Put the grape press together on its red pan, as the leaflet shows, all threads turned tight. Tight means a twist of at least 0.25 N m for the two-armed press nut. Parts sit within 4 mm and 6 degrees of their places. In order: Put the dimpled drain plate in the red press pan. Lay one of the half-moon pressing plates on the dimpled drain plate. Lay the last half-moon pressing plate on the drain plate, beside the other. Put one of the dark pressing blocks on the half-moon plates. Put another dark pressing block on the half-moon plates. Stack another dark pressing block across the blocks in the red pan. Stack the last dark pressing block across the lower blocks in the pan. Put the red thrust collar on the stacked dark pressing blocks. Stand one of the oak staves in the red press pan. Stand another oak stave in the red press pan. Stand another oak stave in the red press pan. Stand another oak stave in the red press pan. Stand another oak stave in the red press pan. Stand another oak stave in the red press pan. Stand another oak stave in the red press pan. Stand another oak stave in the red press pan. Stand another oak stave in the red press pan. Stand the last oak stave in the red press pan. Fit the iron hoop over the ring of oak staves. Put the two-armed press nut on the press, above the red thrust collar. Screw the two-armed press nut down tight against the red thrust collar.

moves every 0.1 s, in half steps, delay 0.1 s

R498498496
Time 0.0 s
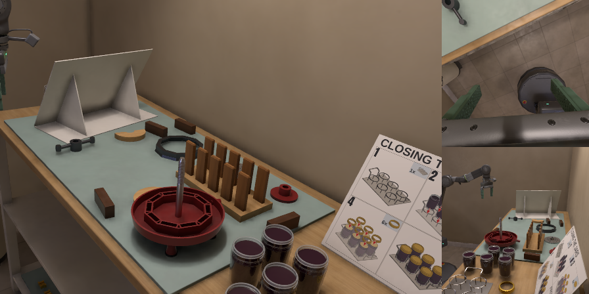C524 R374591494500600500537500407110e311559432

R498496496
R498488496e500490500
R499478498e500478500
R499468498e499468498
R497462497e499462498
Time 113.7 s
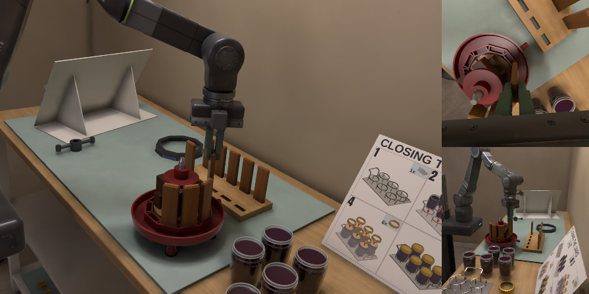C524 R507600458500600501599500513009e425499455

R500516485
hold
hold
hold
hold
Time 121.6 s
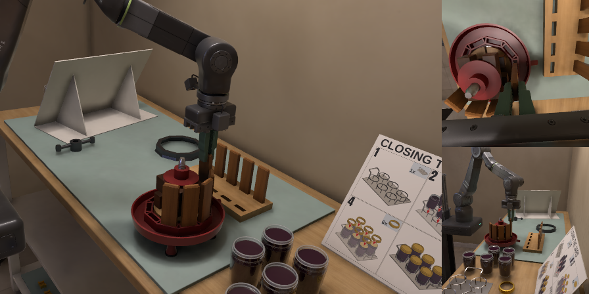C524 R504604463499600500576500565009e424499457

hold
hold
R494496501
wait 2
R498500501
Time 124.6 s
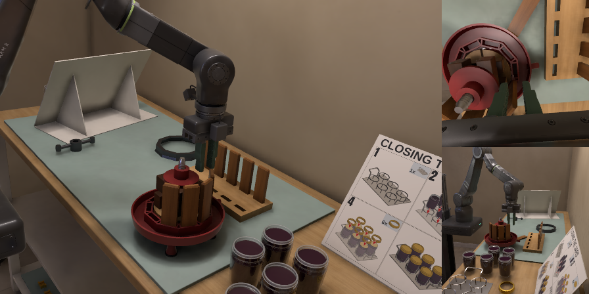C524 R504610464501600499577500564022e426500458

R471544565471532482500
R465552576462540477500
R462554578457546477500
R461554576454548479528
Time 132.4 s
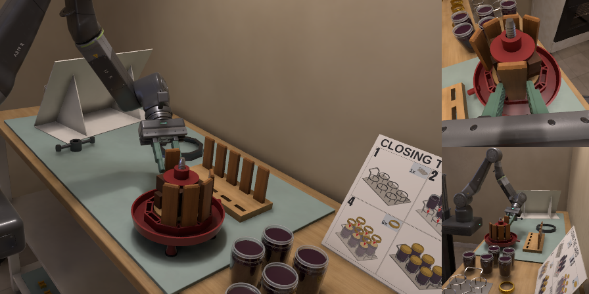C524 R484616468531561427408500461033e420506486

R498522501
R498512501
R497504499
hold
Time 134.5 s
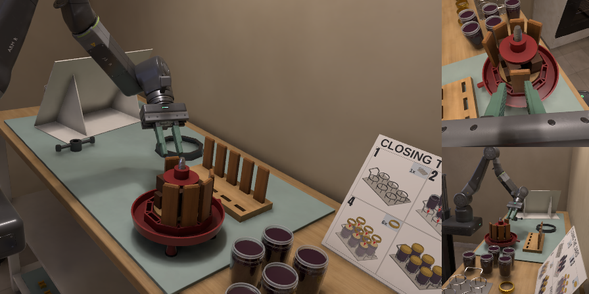C524 R485606475530568433409500459028e414500482

R585490520531488517500
R585512520531488517500
R581522517531488517500
R578526519531488517500
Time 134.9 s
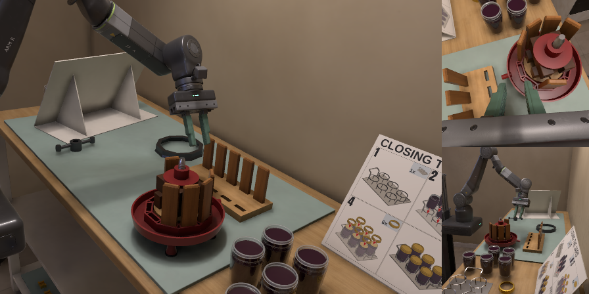C524 R500602478526583451412499452028e418500476

R578526519529488518500
R578526519530488520500
R579528520528488520500
R582528519528488520500
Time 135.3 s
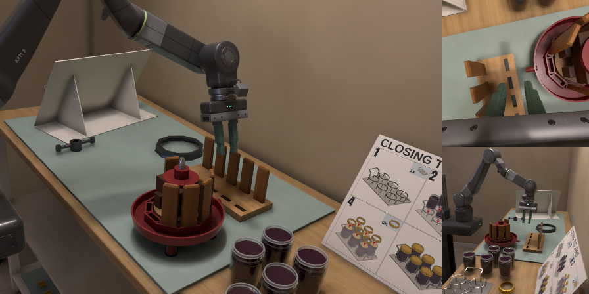C524 R520608483516596476417499444028e432509474

R585530520528488520500
R585534520526488519500
R565540515519490514500
R532542508
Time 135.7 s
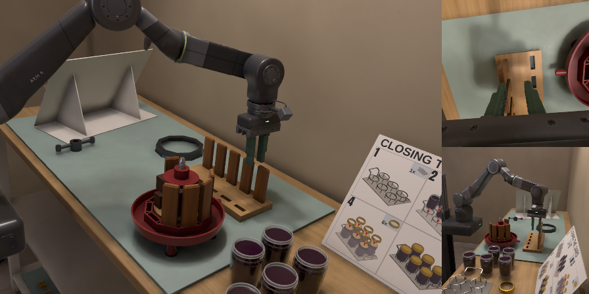C524 R536614486503600494422499437028e450527473

R505530502
R496512500
hold
hold
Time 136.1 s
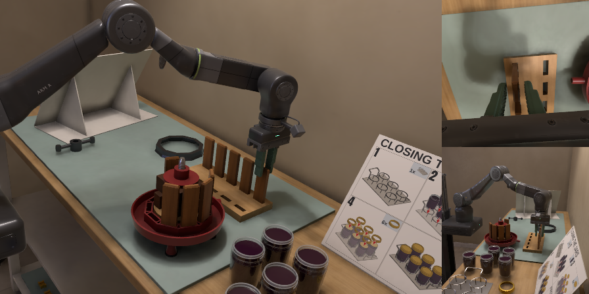C524 R542622488499600500424500435028e456535473

R498498501
hold
hold
R494498502
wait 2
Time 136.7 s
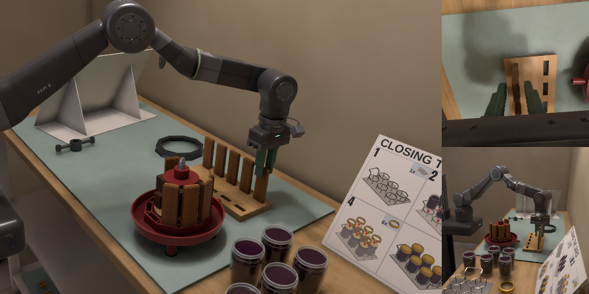C524 R542623488499600500424500435028e455535473

hold
R498496501500500500472
hold
hold
hold
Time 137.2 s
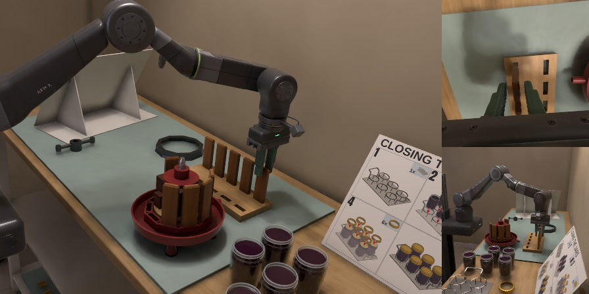C524 R542622488499600500424500435028e455535473

hold
hold
hold
R497492499
R497482499
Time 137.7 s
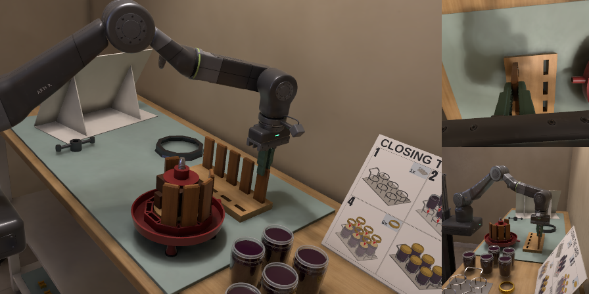C524 R542622488499600500424500435009e455535473

R497468499
R496456500
R496444502
R493438499
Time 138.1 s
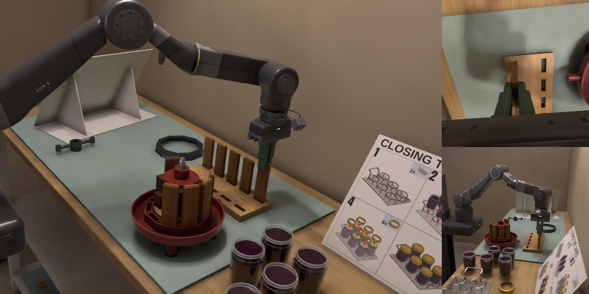C524 R542617488499600500424500435009e454532473

R463454481
R429472463
R412478453
R411482449
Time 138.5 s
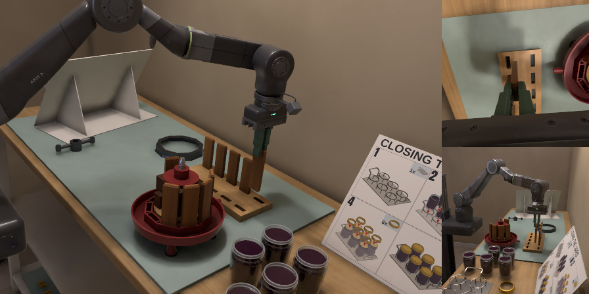C524 R535607484500600501424500435009e447522470

R412486449
R414488448
R417490444498502501500
R424492446
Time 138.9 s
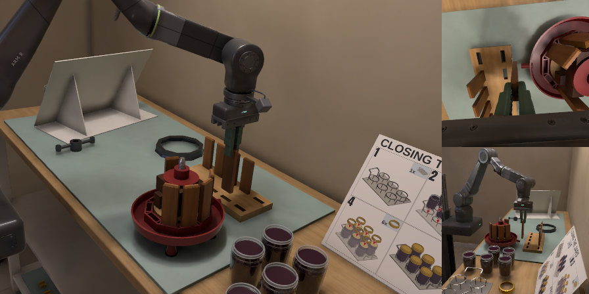C524 R517604473500600501424500435009e433506463

R442494457
R461496471
R480498485
hold
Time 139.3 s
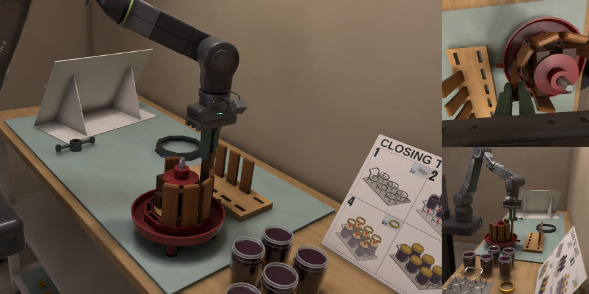C524 R504604464500600500424500435009e424499458

hold
hold
R496500502499498498500
R496504502
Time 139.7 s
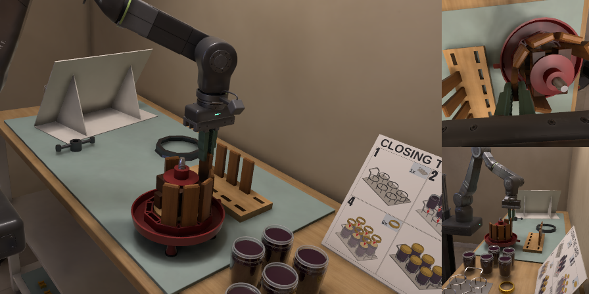C524 R504603463499600500424499435009e424499458

R497508499
R497512499
R497518499
R497524499
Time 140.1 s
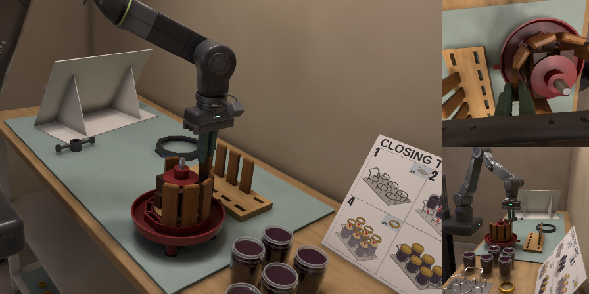C524 R504606463500600499424500435009e424499458

R497526499
R497524499502500499513
R497514499
hold
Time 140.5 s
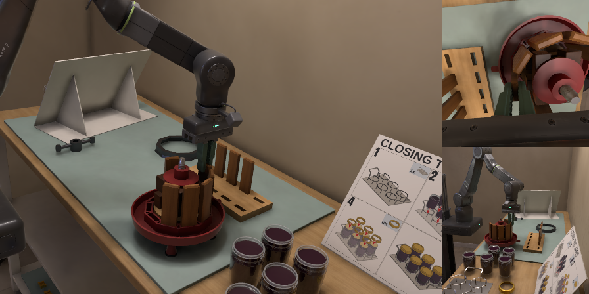C524 R504610463500600500424500435009e427501458

hold
hold
hold
hold
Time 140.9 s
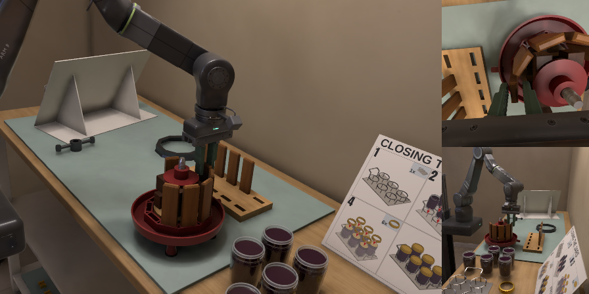C524 R504612463500600500424500435022e427501458

hold
R498490501
R498478501
R502460506
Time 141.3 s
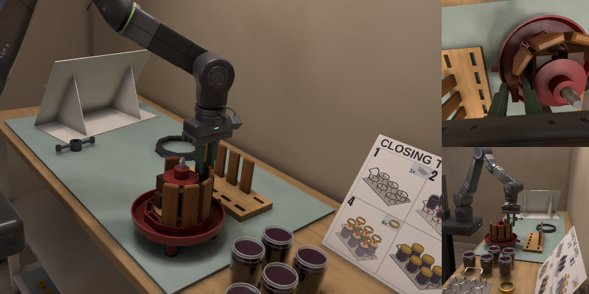C524 R504611463500600500424500435022e427501458

R509450516
R527454538
R547468558498500501506
R559492570
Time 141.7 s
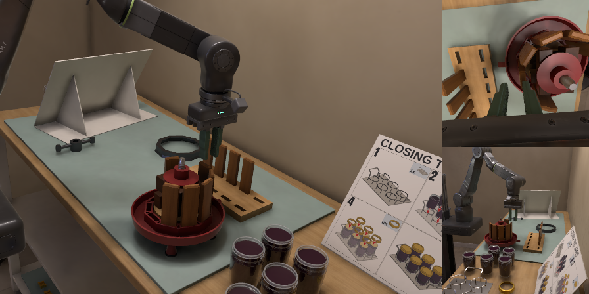C524 R507602467500600500424500435022e425500459

R560512572
R558522573
R558526573
R557530571
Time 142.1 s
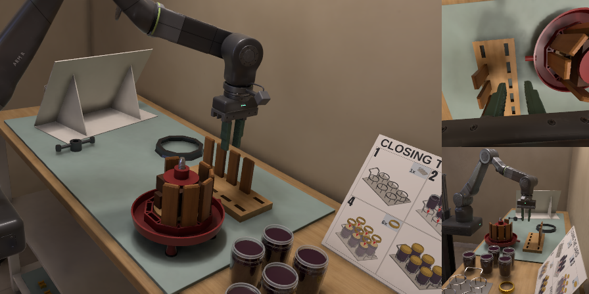C524 R518603481499600499424499435028e436510468

R555536566
R539554551
R524568531
R511560515
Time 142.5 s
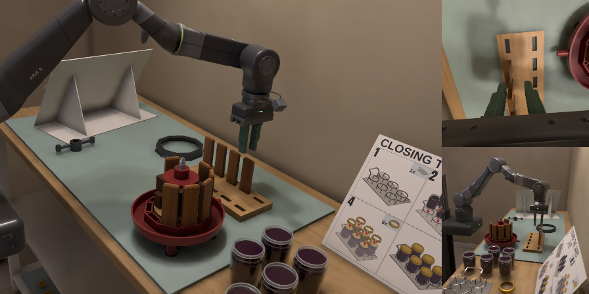C524 R532612496499600499424499435028e446524476

R502542504
R496518500
R496506500
R498498501
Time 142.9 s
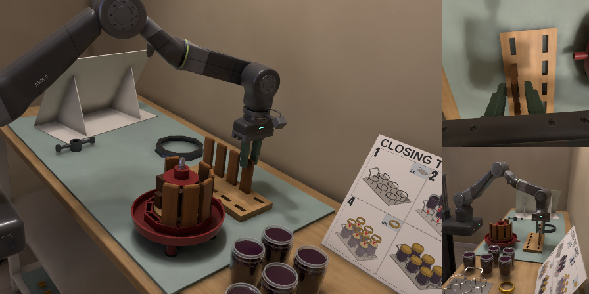C524 R533622498499600499424499435028e449529478

hold
hold
R497498499500500500472
hold
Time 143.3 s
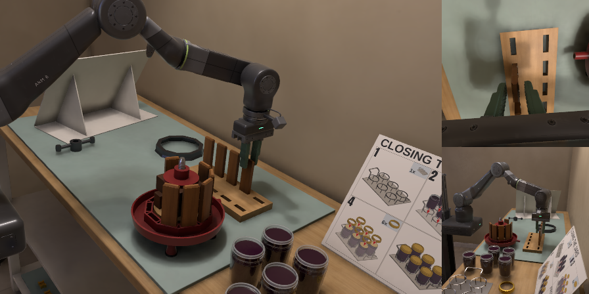C524 R533622498500600500424499435028e450529478

hold
hold
hold
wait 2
R496490500
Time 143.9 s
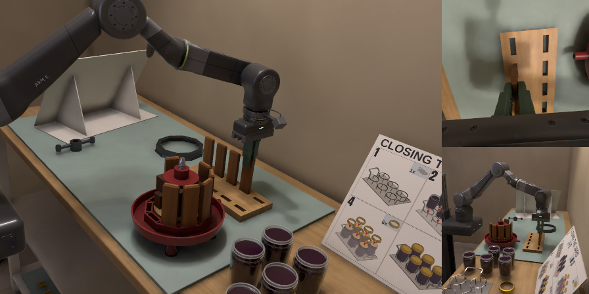C524 R533622498500600500424499435009e450529478

R496480500
R498468501
R498458501
R497446499
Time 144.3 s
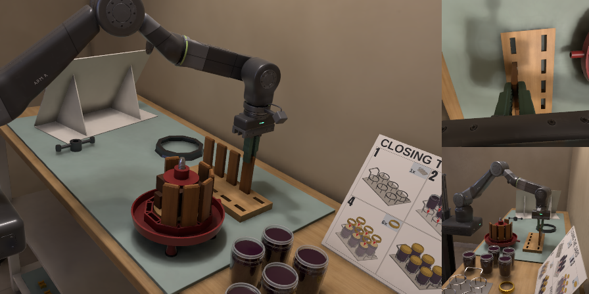C524 R533619498500600500424499435009e449528478

R493436499
R471432493
R444432487
R420440480
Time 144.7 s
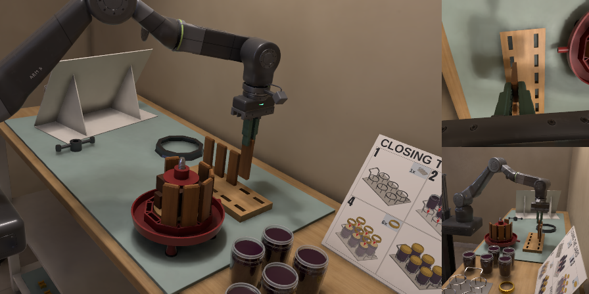C524 R530605497500600500424500435009e444522476

R405454478
R400464476
R400468476
R400470476
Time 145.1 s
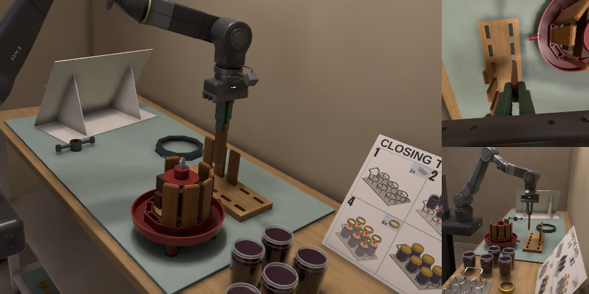C524 R510595492500600500424500435009e428505471

R400470476
R400468476
R401468473
R402468470
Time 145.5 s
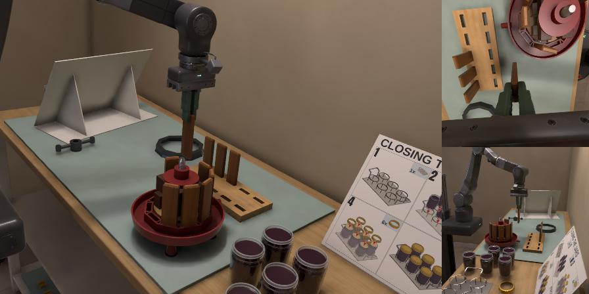C524 R489589487500600500424500435009e410493464

R406470464
R418472446
R438474427
R469480409
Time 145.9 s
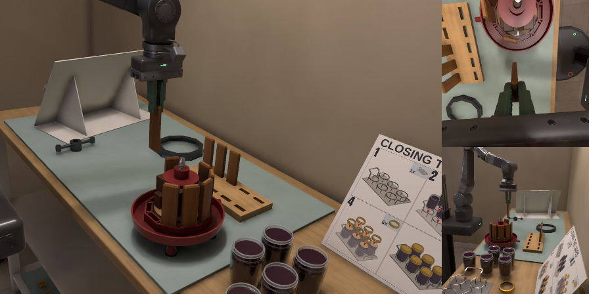C524 R470583478500600500424500435009e392485455

R498488400
R524500400
R537512403
R538532412
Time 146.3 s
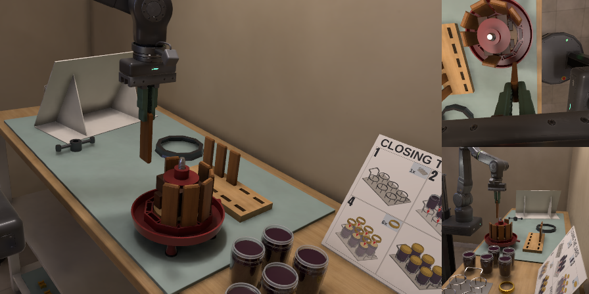C524 R471582457499600500424500435009e387484448

R535552424
R524574444
R515584465
R506570484
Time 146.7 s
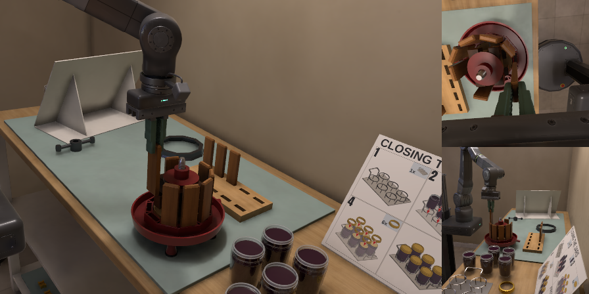C524 R477592443499600500424499435009e397486447

R501548493
R497524499
hold
hold
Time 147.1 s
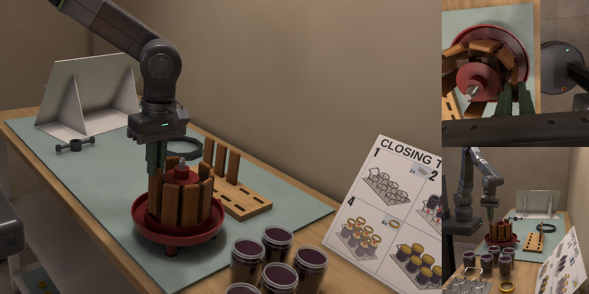C524 R478604441500600500424499435009e405488447

R498498501
hold
R500500500
R500502500499500498500
R500508500
R498514501
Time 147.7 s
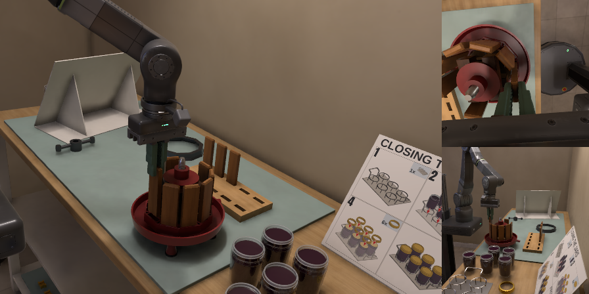C524 R478604441500600499424500435009e405488447

R498520501
R498522501
R498524501
R498522501500500500513
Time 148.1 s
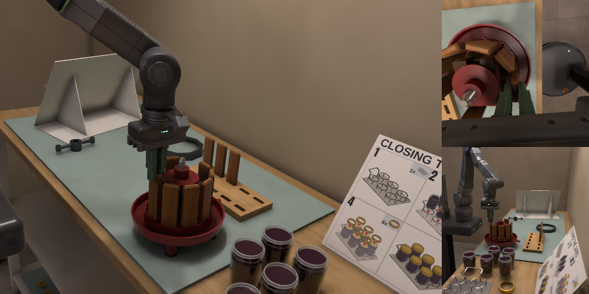C524 R478608441500600499424500435009e407489448

R498514501
hold
hold
hold
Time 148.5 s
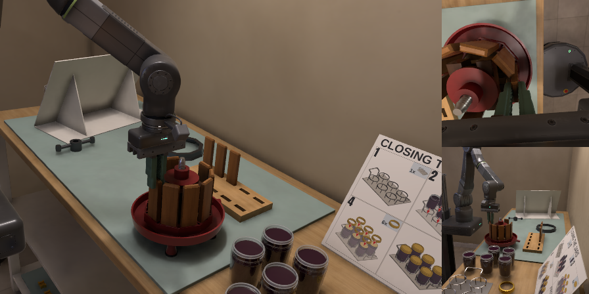C524 R478611441500600499424500435013e410490448

hold
hold
hold
R498490501
